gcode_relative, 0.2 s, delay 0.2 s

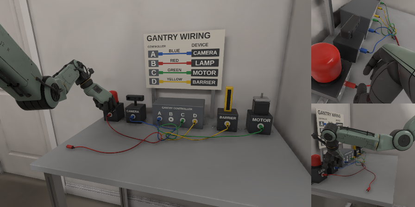R 756 166 85, 34 16 -93, -2 -98 -17, 13, tips 22 34 128, 23 79 131, 8 53 90, -13 48 80. Base. Camera -56 -396 398, 90 32 -29, 32 -95 -3

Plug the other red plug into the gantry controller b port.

G91 G1 X-21.6 Y0.5 Z0.2 A-0.9 B-1.0 C7.3 S12.5
